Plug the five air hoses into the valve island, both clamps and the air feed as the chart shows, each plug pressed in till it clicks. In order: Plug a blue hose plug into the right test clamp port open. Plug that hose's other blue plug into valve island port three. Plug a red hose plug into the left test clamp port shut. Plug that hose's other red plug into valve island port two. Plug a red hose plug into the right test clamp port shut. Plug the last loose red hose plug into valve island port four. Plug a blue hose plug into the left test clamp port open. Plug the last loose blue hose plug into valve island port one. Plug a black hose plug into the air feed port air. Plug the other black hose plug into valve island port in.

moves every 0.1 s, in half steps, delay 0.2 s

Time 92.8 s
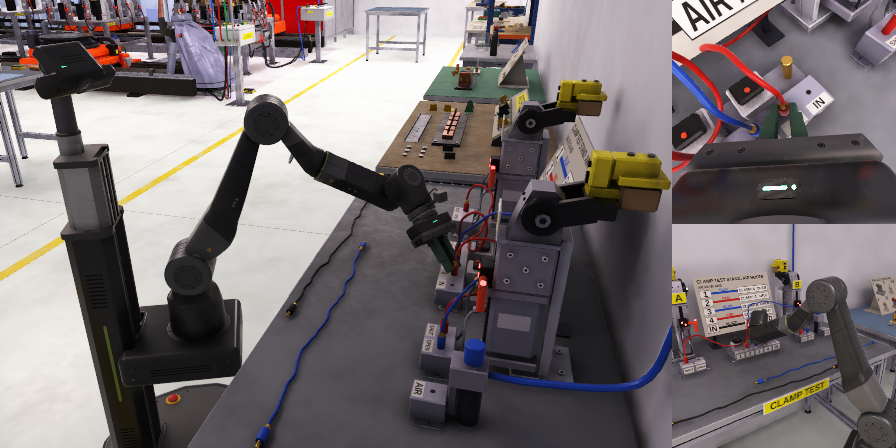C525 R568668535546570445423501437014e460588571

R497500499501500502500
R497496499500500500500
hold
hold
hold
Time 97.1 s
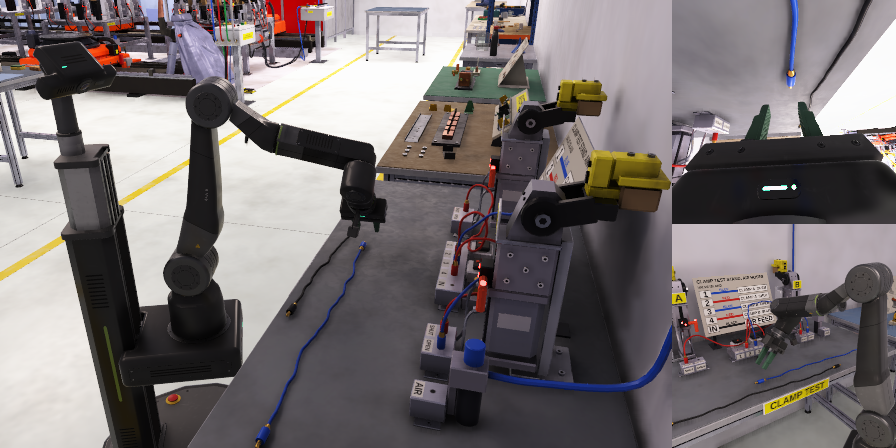C525 R520666588515576563403500523039e430576566

R493502504
R496500502502500499500
hold
hold
hold
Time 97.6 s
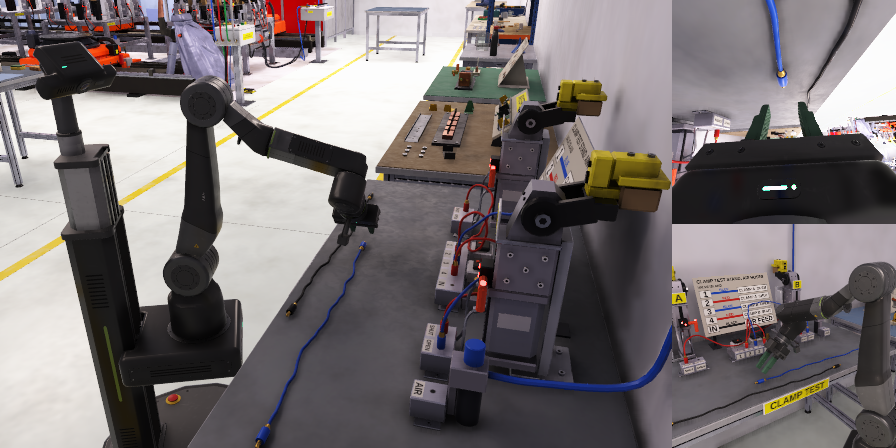C525 R517667591520571568404500528039e428576565

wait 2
R497520499500500500486
R497542499
R498550501
R498548501500498500500
R497532499
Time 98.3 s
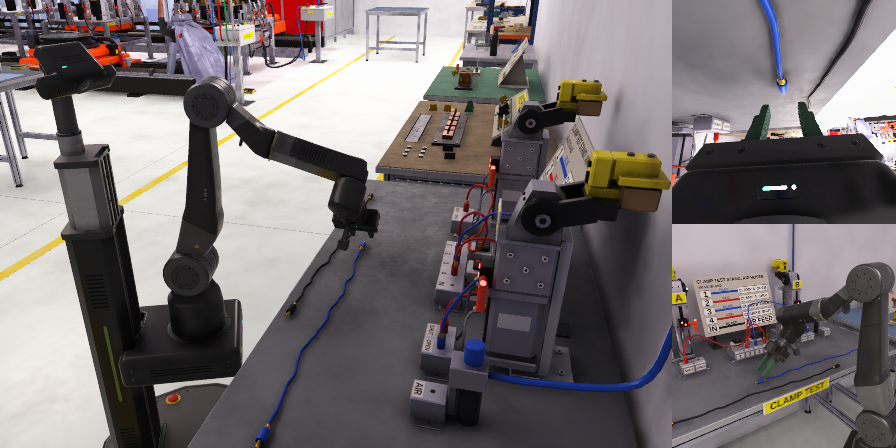C525 R517674590520571568404500528039e432577565

R497518499
hold
hold
R500498500500500500474
hold
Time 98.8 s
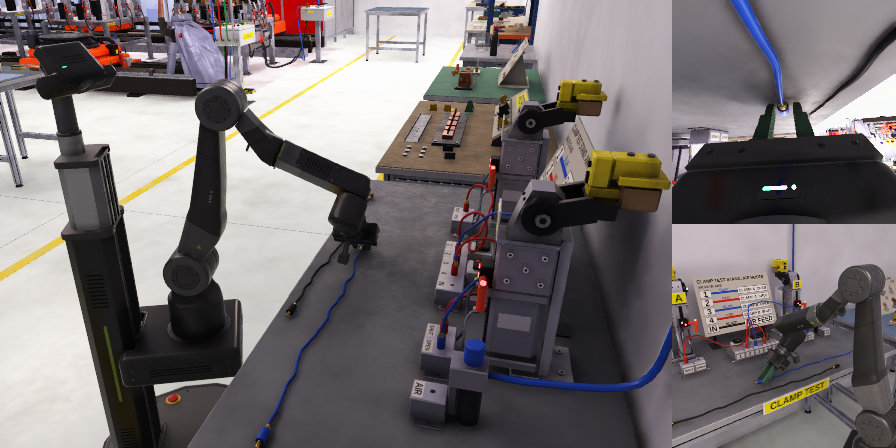C525 R517680590519571568404500527025e435578565

hold
hold
hold
hold
R498472501492496502500
R498444501484490504500
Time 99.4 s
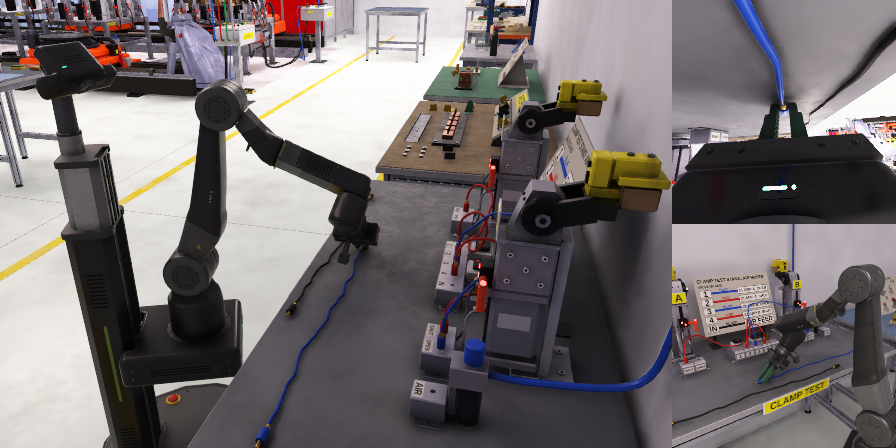C525 R517680590519571568404500527014e435578565

R502426504477482504500
R512422505473478506500
R521432509472476504500
R528448510474474503500
R535460513473474501500
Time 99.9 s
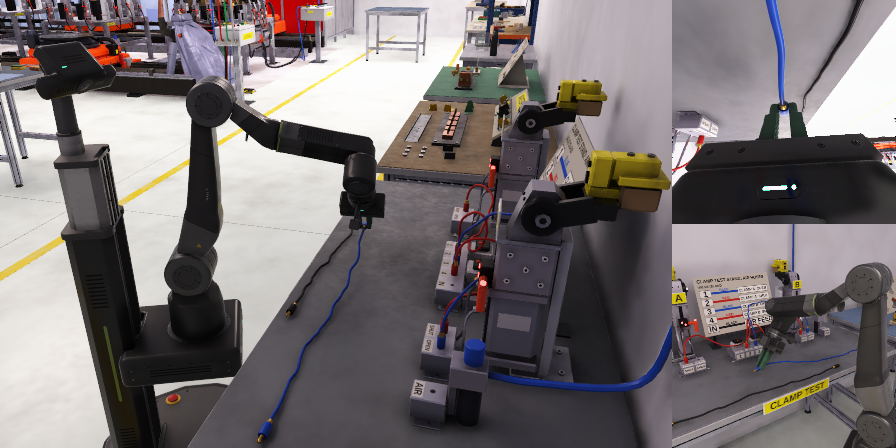C525 R519663591507583555401500513014e430576567

R537468514475472500500
R536470516476472497500
R537470514476472497500
R537468514475472496500
R537468514477472495500
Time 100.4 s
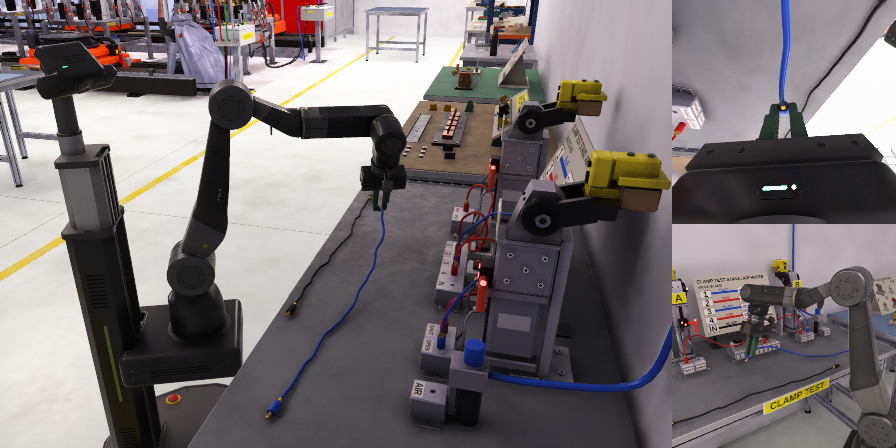C525 R529653595496594534401500486014e439579572

R536468515477472492500
R537468514476472490500
R537468514476472490500
R537470514478472489500
R537470514479472487500
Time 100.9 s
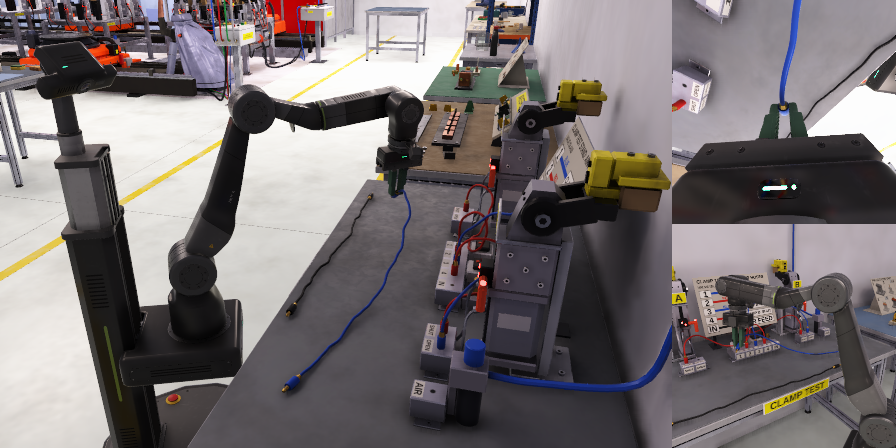C525 R541643599496600507409500458014e451584581

R537470514479472487500
R537474514479472487500
R539480513480474484500
R542482514480472481500
R542486514480472481500
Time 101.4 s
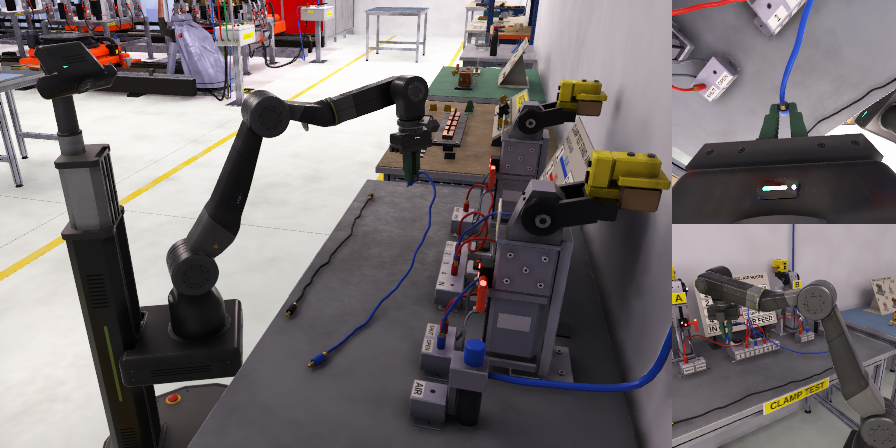C525 R551637603508599490422500437014e456588587

R544492514482472480500
R547498515484472479500
R548506517486472478500
R550512516486472478500
R553522517487474477500
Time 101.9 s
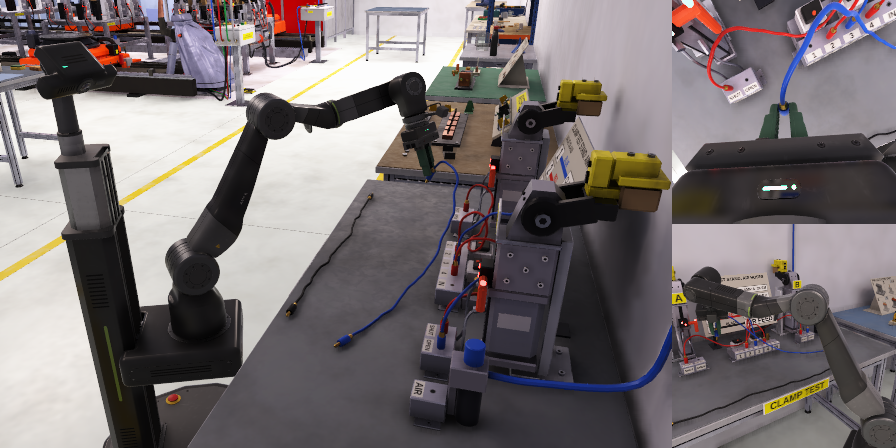C525 R564635607530593478442500419014e459591593

R555532517489474476500
R558540518489472476500
R561546519491472475500
R558550518493474474500
R550552516495476478500
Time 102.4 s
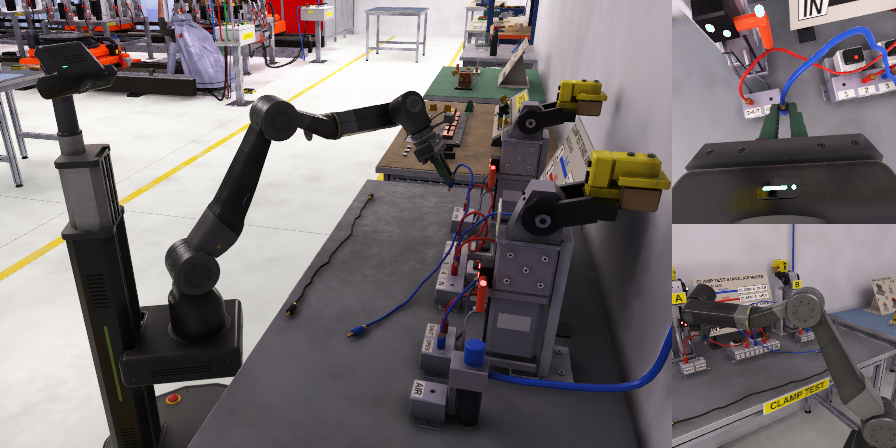C525 R580644612554581479465499407014e461593595

R535554510498482483500
R521552505499490489500
R507538501
R502526499
R499512498
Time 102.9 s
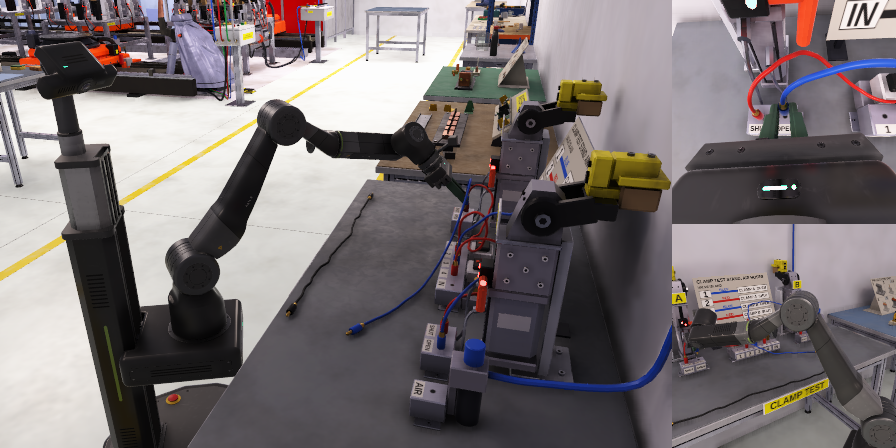C525 R591659616569571486480499402014e465596596

R498506496
hold
hold
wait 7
R498506501500500496500
R498514501501500493500
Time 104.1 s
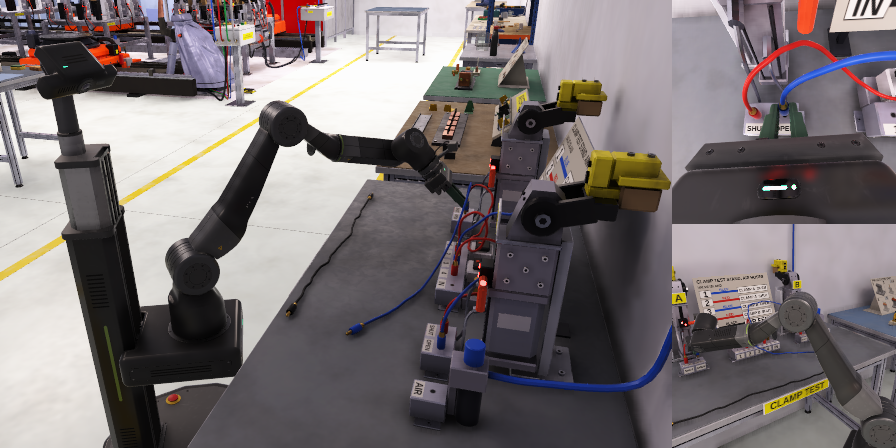C525 R591661616569571486480500402014e466597596

R497518499
R497518499
R499518498
R500518500
R500524500500498504500
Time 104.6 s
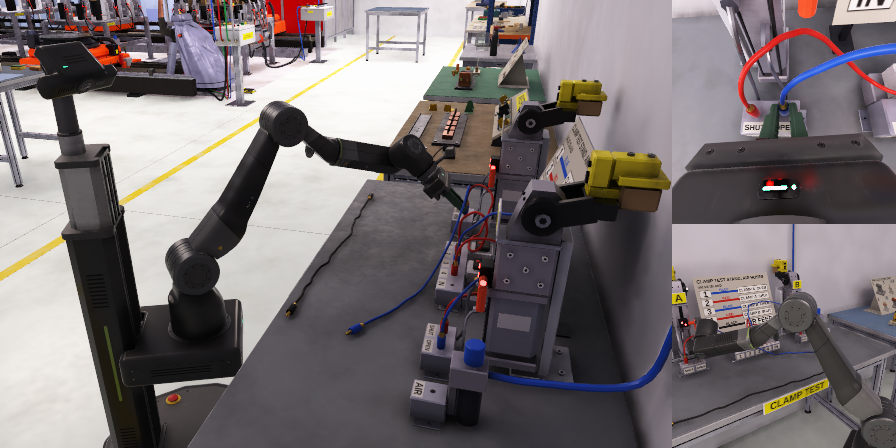C525 R591665616571569486480500402014e466597596

R500524500
R500530500501500506500
R500536500502500508500
hold
hold
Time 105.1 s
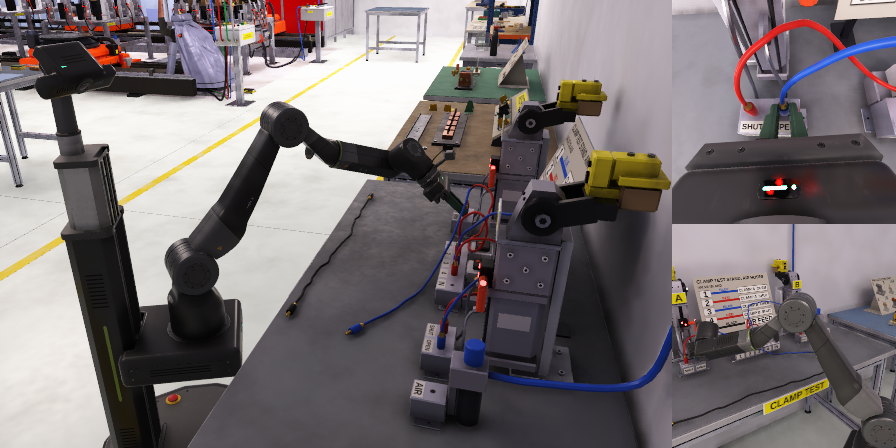C525 R591667616571569486481500402014e467598597

R500516500500500504500
R500504500499500503500
R497498499
R497494499500500500500
hold
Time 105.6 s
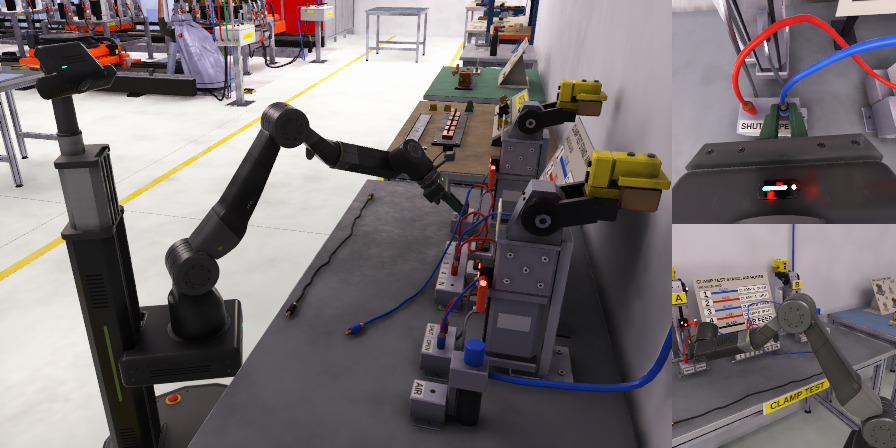C525 R591667616571569486481500402014e467598597

hold
hold
R498494501500500500513
hold
hold
hold
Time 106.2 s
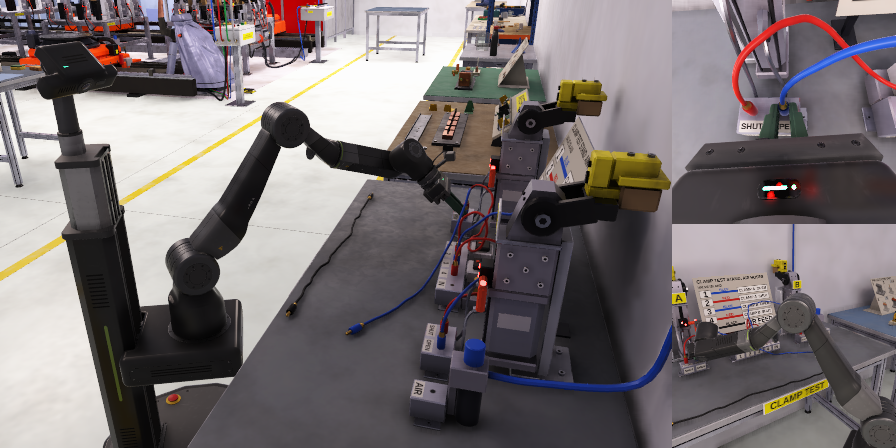C525 R591667616571569486480500402018e467597597

hold
hold
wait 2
R478480501502500504500
R458460503502500512513
R437444494504498520500
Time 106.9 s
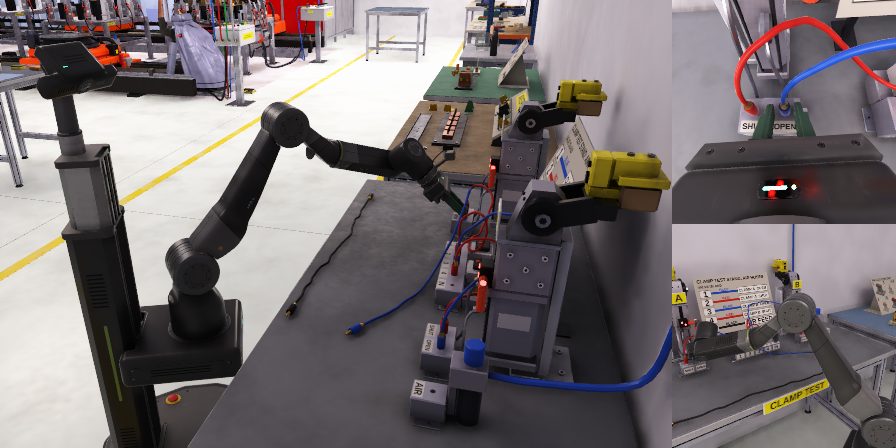C525 R590667616570570486480500402027e467597597

R427444479505494529500
R429458450506486531500
R440480424504482532500
R445490409502482533500
R447492408502480533500
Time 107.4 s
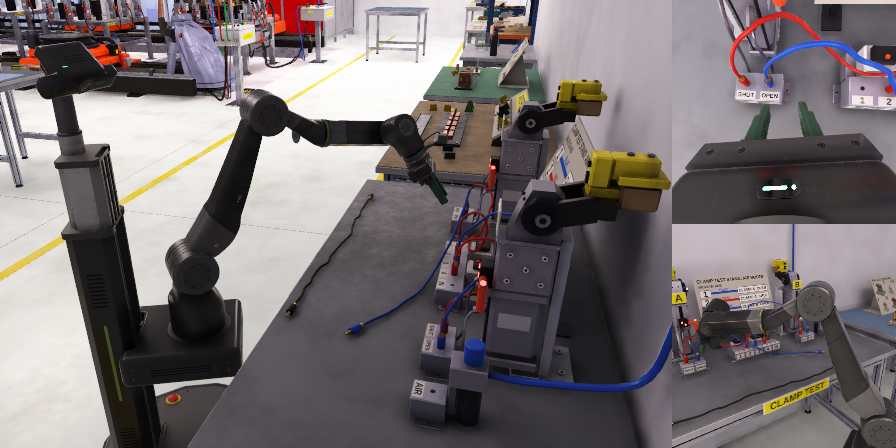C525 R573654609554584493488500401040e455588590

R446494406502480533500
R447496404500480532500
R448496405498480533500
R448498405496480534500
R448502405495480532500
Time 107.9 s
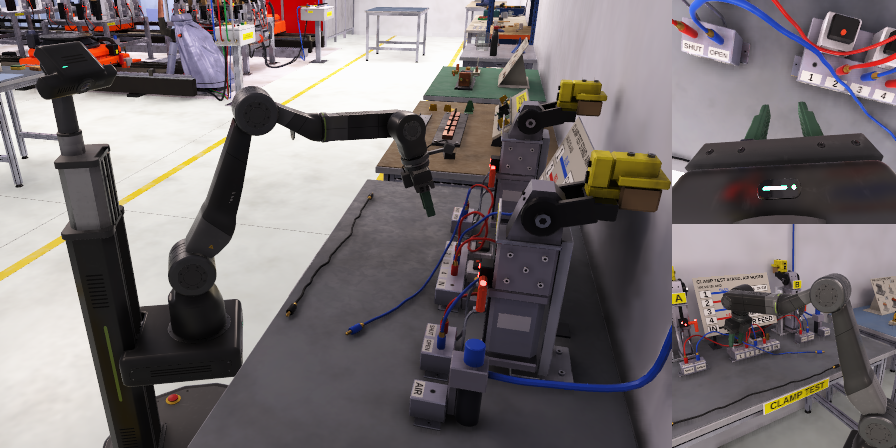C525 R558653581524597502509500400040e452584576

R447504404494480531500
R445508405492480532500
R446510406491480533500
R448512405490480531500
R448514405490480531500
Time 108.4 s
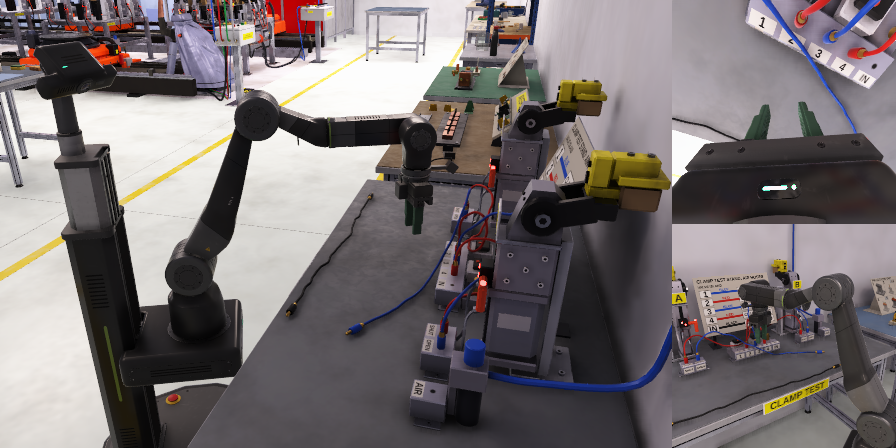C525 R545654558497600500526500403040e454585570

R446516406487480530500
R446518406485480531500
R446520406484480529500
R448520405484480529500
R447520404483480528500
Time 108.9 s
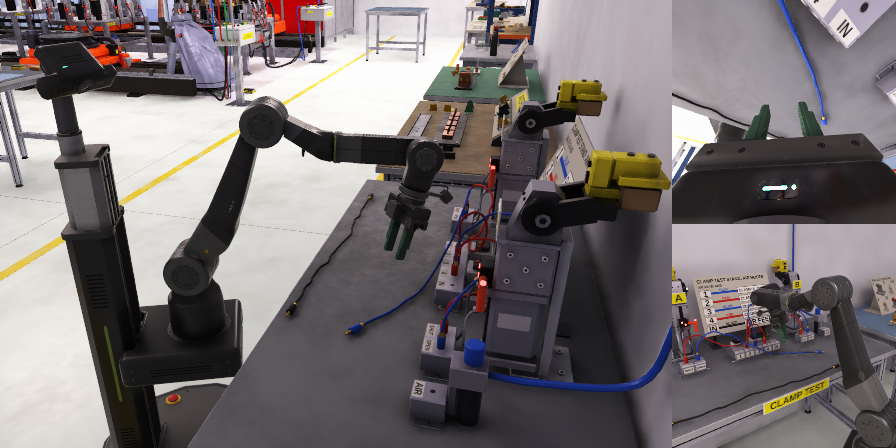C525 R531658533471595486544500410040e459587564

R448522405480480527500
R447524408480480527500
R449524412480480525500
R456520424482482521500
R464514440486486517500
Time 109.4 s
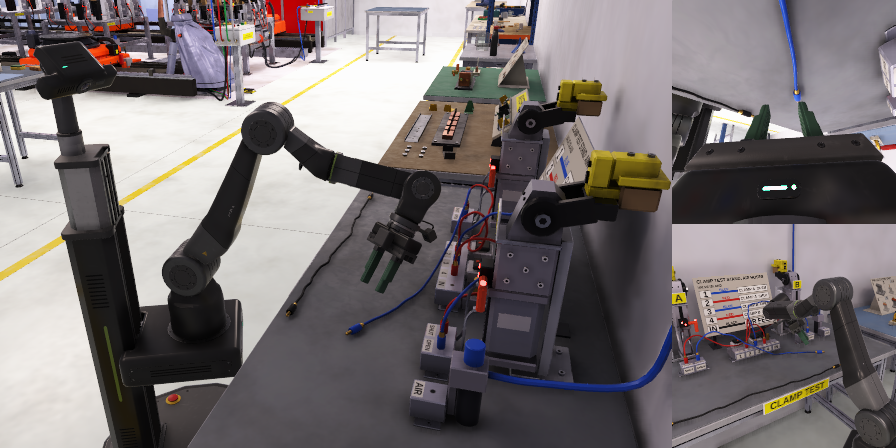C525 R517664507453581465560500420040e461589558

R475510459490490510500
R485506476492494507500
R491502489
hold
R497498499
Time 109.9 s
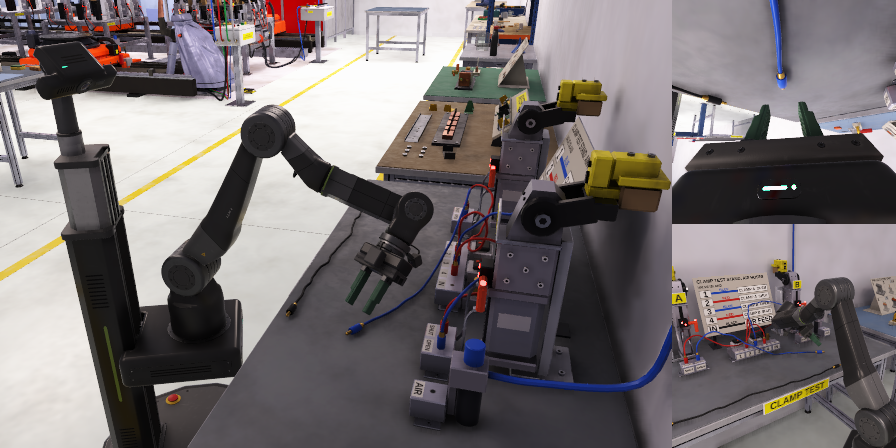C525 R510668495448571453567500426040e462590554

R497498499
hold
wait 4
R497498504
hold
hold
